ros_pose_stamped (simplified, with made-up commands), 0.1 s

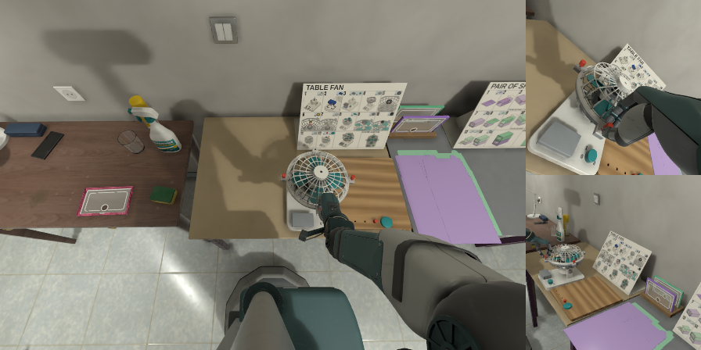R 136 427 193, 4 10 -99, 18 98 10, 6, tips 15 35 124, 21 57 125, 4 55 125. Base. Head 90 65. Camera -60 234 884, 0 42 -91, 100 0 0
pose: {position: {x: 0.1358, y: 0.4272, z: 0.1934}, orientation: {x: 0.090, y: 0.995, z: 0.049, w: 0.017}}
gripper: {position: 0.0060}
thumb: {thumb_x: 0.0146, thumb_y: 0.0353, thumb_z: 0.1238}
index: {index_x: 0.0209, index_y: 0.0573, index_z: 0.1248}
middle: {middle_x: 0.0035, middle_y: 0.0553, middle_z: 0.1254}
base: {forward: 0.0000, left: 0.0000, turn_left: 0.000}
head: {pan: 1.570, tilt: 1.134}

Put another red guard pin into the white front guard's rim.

pose: {position: {x: 0.1358, y: 0.4274, z: 0.1927}, orientation: {x: 0.089, y: 0.995, z: 0.049, w: 0.016}}
gripper: {position: 0.0000}
thumb: {thumb_x: 0.0143, thumb_y: 0.0451, thumb_z: 0.1208}
index: {index_x: 0.0211, index_y: 0.0521, index_z: 0.1226}
middle: {middle_x: 0.0043, middle_y: 0.0508, middle_z: 0.1233}
